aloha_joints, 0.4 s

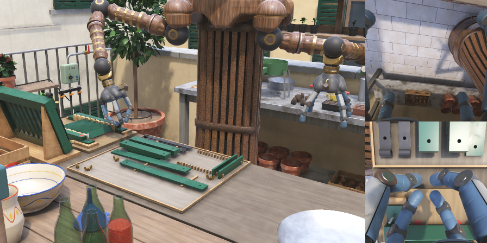R joints 89 108 -125 130 107 -35 79, 432 -392 114, 10 39 -91, 53 -80 -28, 25, tips 0 -22 179, 22 0 179, 0 23 179, -22 0 179. L joints 105 81 -83 130 87 -101 154, 396 549 244, 0 0 -100, 63 -77 -1, 195, tips 0 110 179, 110 0 179, 0 -110 179, -110 0 179. Torso joints 397. Base. Camera 2086 582 728, -89 -35 -31, -37 93 1
[1.825, 1.419, -1.452, 2.270, 1.527, -1.763, 2.689, 1.00, 0.000, 0.110, 0.179, 0.110, 0.000, 0.179, 0.000, -0.110, 0.179, -0.110, 0.000, 0.179, 1.546, 1.888, -2.178, 2.273, 1.863, -0.610, 1.381, 0.13, 0.000, -0.022, 0.179, 0.022, 0.000, 0.179, 0.000, 0.023, 0.179, -0.022, 0.000, 0.179, 0.397, 0.000, 0.000, 0.000]

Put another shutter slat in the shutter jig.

[1.827, 1.418, -1.451, 2.269, 1.528, -1.763, 2.687, 1.00, 0.000, 0.110, 0.179, 0.110, 0.000, 0.179, 0.000, -0.110, 0.179, -0.110, 0.000, 0.179, 1.291, 1.834, -2.115, 2.397, 1.449, -0.691, 2.052, 0.13, 0.000, -0.023, 0.179, 0.022, 0.000, 0.179, 0.000, 0.022, 0.179, -0.022, 0.000, 0.179, 0.397, 0.000, 0.000, 0.000]
